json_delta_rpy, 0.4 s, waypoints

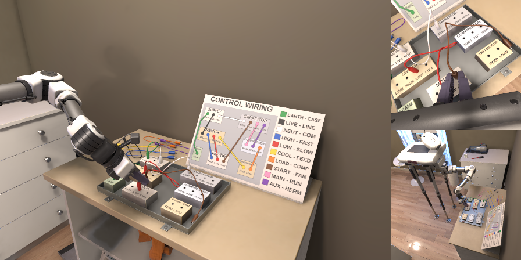R 610 -320 91, 57 -27 -77, -42 -91 0, 11. Base. Camera 90 -835 560, 78 49 -39, 53 -85 1

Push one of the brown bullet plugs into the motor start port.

{"arm": {"position": {"x": 1.2, "y": -0.2, "z": -6.9}, "grip": 0.00}}
